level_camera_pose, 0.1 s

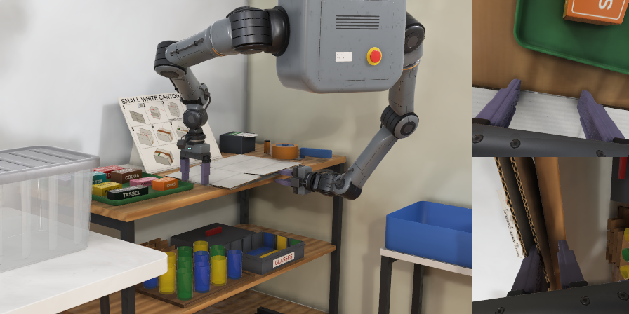R 164 552 2561, -78 0 62, 2 100 3, 24. L -131 532 2409, 0 100 1, -78 0 63, 80. Base. Camera 551, 0 19 98, 100 -1 0
R541638890422500562502600503024 L467633852500600501422500563080 B500500500

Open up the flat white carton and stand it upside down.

R544638893425500566502600503024 L468635851499600500423499563080
